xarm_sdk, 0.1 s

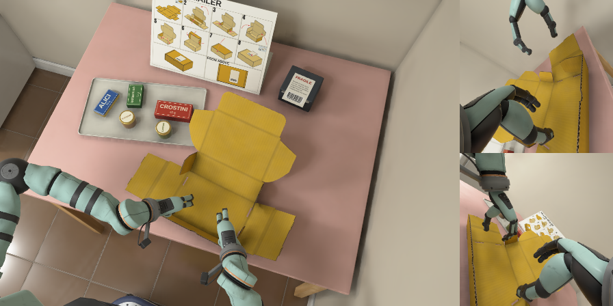R 506 -176 963, 29 18 -94, 79 51 34, 56, tips 13 5 105, 18 74 105, 3 73 105. L 522 -31 900, 26 -5 -97, -72 65 -23, 43, tips 13 -12 104, 18 -67 105, 3 -67 105. Base. Camera 297 -293 2080, 35 16 -93, 41 -91 0
right.set_servo_cartesian([506.3, -176.5, 963.1, 160.1, 0.0, 122.6])
right.set_gripper_position(588)
right.move_thumb(13.0, 5.2, 104.5)
right.move_index(17.6, 73.6, 105.2)
right.move_middle(3.3, 73.5, 105.1)
left.set_servo_cartesian([521.7, -31.0, 900.0, -166.8, 7.7, -130.3])
left.set_gripper_position(451)
left.move_thumb(13.1, -11.5, 104.1)
left.move_index(17.8, -66.9, 105.1)
left.move_middle(3.3, -66.9, 105.1)
base.move(0.0, 0.0, 0.0)

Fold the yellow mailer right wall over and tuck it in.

right.set_servo_cartesian([506.5, -176.7, 962.8, 160.2, 0.0, 122.6])
right.set_gripper_position(589)
right.move_thumb(13.1, 4.8, 104.5)
right.move_index(17.6, 73.7, 105.2)
right.move_middle(3.3, 74.1, 105.1)
left.set_servo_cartesian([535.1, -18.2, 904.4, -169.3, 8.5, -139.6])
left.set_gripper_position(448)
left.move_thumb(13.0, -11.7, 104.1)
left.move_index(17.8, -66.7, 105.0)
left.move_middle(3.3, -66.8, 105.1)
